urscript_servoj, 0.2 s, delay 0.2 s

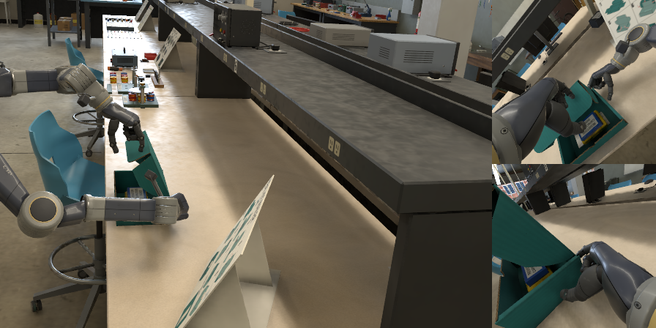R joints 21 52 -53 40 109 -63 -27, 603 -27 930, -35 74 -57, 86 49 11, 49, tips 15 3 125, 15 91 125, 6 44 74, -10 40 66, -22 39 60. L joints 27 88 -78 106 51 -83 63, 509 31 1102, 11 0 -99, -97 23 -11, 37, tips 15 -11 124, 15 -82 125, 6 -44 75, -10 -40 66, -21 -39 60. Torso joints 630. Base. Camera 415 -1544 1623, 26 91 -33, 97 -25 7
servoj([0.3735, 0.9141, -0.9303, 0.7034, 1.9011, -1.0998, -0.4747]) # right
rq_move(124) # right
set_thumb([0.015, 0.003, 0.125]) # right
set_index([0.015, 0.091, 0.125]) # right
set_middle([0.006, 0.044, 0.074]) # right
set_ring([-0.010, 0.040, 0.066]) # right
set_little([-0.022, 0.039, 0.060]) # right
servoj([0.4730, 1.5296, -1.3640, 1.8436, 0.8987, -1.4552, 1.0976]) # left
rq_move(156) # left
set_thumb([0.015, -0.011, 0.124]) # left
set_index([0.015, -0.082, 0.125]) # left
set_middle([0.006, -0.044, 0.075]) # left
set_ring([-0.010, -0.040, 0.066]) # left
set_little([-0.021, -0.039, 0.060]) # left
set_torso([0.630])
set_base([0.000, 0.000, 0.0000])

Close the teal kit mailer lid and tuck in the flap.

servoj([0.3668, 0.9157, -0.9270, 0.6899, 1.9046, -1.1009, -0.4836]) # right
set_ring([-0.010, 0.040, 0.065]) # right
set_little([-0.021, 0.039, 0.060]) # right
servoj([0.5152, 1.4060, -1.6247, 2.0847, 0.4376, -1.4531, 1.3616]) # left
rq_move(155) # left
set_thumb([0.015, -0.010, 0.124]) # left
set_index([0.015, -0.083, 0.125]) # left
set_ring([-0.010, -0.041, 0.066]) # left
set_little([-0.021, -0.038, 0.060]) # left
set_torso([0.632])
